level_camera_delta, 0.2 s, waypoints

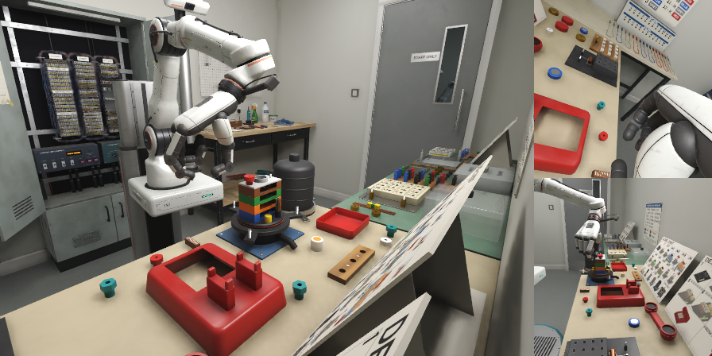R -141 177 585, -1 100 -3, -87 -2 -50, 18, tips 24 39 155, 24 95 156, 9 62 105, -14 57 94, -30 56 85. Base. Camera 361, 0 29 96, 100 -1 0

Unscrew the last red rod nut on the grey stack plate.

R547483529502513502500t500500500i500499500m500500500r500500500l500501499 B500500500
